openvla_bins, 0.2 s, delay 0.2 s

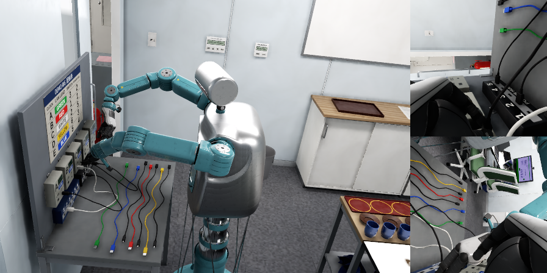R -490 5 1728, -57 82 3, 59 43 -68, 13, tips 15 27 124, 15 67 125, 6 43 74. L -552 118 1716, -76 53 38, -12 46 -88, 0, tips 16 -38 123, 18 -58 125, 7 -45 63. Base. Camera 1138, 10 -88 -46

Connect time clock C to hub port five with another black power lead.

128 128 128 128 128 128 35 128 128 128 128 128 128 128 128 128 125 128 127 128 128 128 0 128 128 128 128 128 128 128 128 128 128 128 128
